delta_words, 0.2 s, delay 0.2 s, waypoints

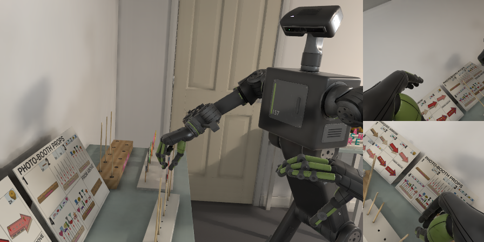R -17 396 968, -19 97 -15, -94 -23 -27, 5, tips 15 32 124, 16 56 126, 4 48 120, -10 40 66, -22 38 59. L 246 264 549, -74 62 28, 58 79 -21, 96, tips 15 12 123, 21 -106 124, 4 -106 125, -13 -107 122, -28 -104 102. Base. Camera 1371, 2 24 97, 100 -8 0

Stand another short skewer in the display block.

R right 2 down 16 near 2 close 1t500500500i500500500m500500501r500500500l500500500 L right 0 tipaway 0 B500501500
